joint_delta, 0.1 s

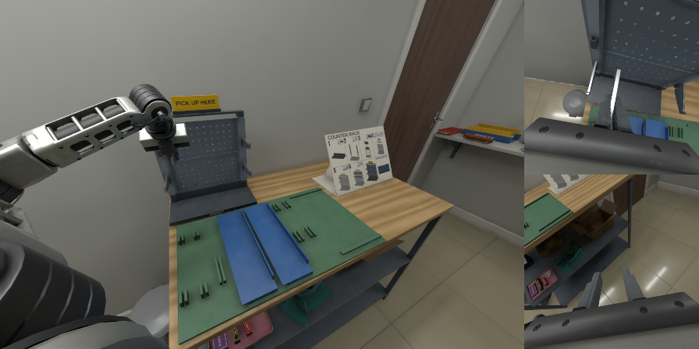R joints 22 108 -59 120 142 -6 122, 392 -394 125, 67 32 -67, 42 -91 0, 35. L joints 103 96 -84 109 -117 94 64, 373 574 289, 32 47 -82, 83 -55 1, 6. Torso joints 468. Base. Head 35 30. Camera 114 52 516, 71 50 -50, 57 -82 0

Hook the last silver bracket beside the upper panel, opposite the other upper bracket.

R500501500500500500500500 L521535544461523528408494 B500500500 E499500
